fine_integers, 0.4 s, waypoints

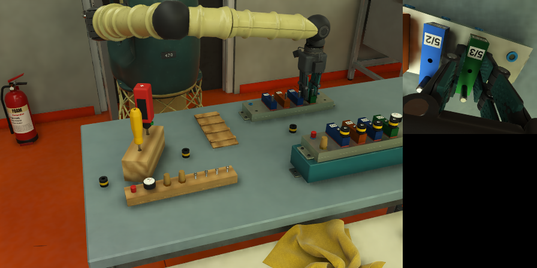R 564 418 57, 0 0 -100, 3 100 0, 22. Base. Camera 1681 -320 677, -82 25 -52, 30 95 -2
56396,41769,5707,-397,-31393,17,2156,0,0,0

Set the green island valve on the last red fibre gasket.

56362,41788,5578,-394,-31396,23,3173,-19,1,7
